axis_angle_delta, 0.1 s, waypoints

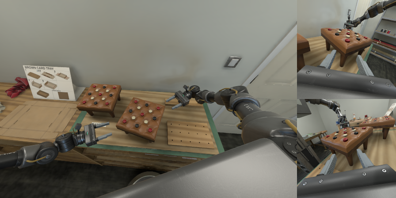R 524 -299 162, -17 97 -18, 98 17 1, 64. L 452 134 162, 17 -97 -17, -99 -17 -1, 64. Base. Head -16 49. Camera 125 -22 742, 64 -18 -75, -27 -96 0

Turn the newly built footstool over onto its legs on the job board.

right position: 0.1 -0.3 3.2; rotation: 0.58 -0.71 -0.41 0.8
left position: 0.0 0.3 3.2; rotation: 0.16 0.43 -0.89 0.4
base: 0.1 0.0 0.0
head: 1.0 -0.1
